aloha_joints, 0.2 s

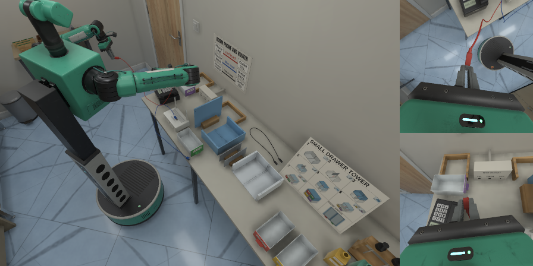R joints 80 35 -113 109 -156 75 109, 626 -165 214, 69 -15 -71, -21 -98 0, 13. L joints 53 57 -47 127 -100 99 -3, 474 254 373, 8 -15 -98, -89 -45 0, 7. Torso joints 877. Base. Camera -351 -1015 1190, 53 35 -77, 53 -85 -2
[0.924, 1.003, -0.821, 2.210, -1.738, 1.732, -0.057, 0.06, 1.398, 0.607, -1.980, 1.909, -2.719, 1.305, 1.902, 0.12, 0.877, 0.000, 0.000, 0.000]

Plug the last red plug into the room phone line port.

[0.922, 1.004, -0.820, 2.211, -1.737, 1.730, -0.057, 0.00, 1.488, 0.555, -2.057, 1.843, -2.626, 1.287, 1.977, 0.00, 0.877, 0.000, 0.000, 0.000]
